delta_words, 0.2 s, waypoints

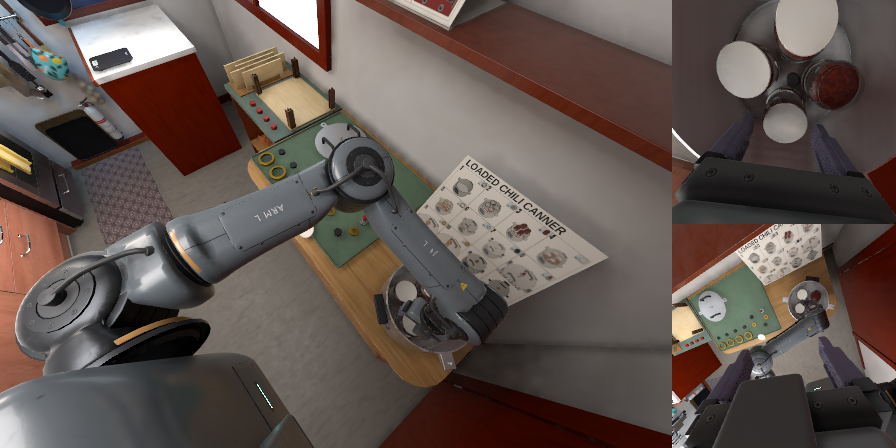R 220 42 126, 5 98 19, 41 16 -90, 94. L 221 671 41, 0 100 0, 78 0 -62, 80. Base. Head 47 63. Camera 789, 0 89 45, 100 0 0

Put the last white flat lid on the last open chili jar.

R right 0 L left 13 up 39 away 12 cw 1 B500500500
